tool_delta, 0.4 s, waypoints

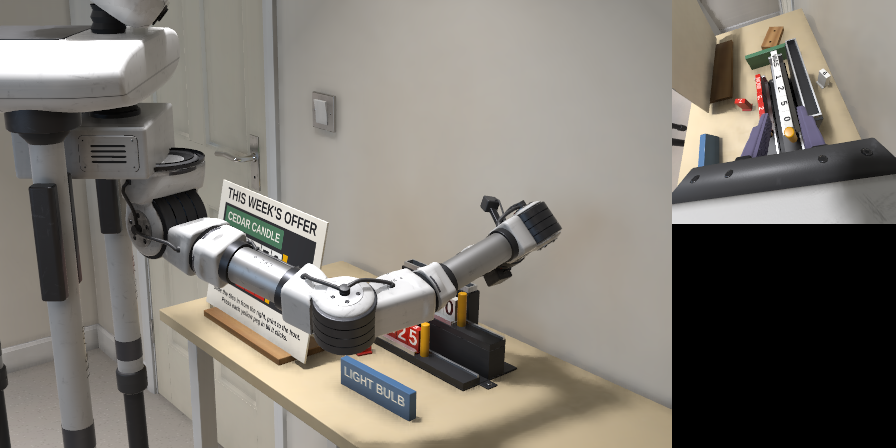R 216 596 1517, -44 64 63, 82 0 57, 37. Base. Camera 753, 0 31 95, 100 0 0

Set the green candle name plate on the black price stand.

R561495549470480531507 B500500500
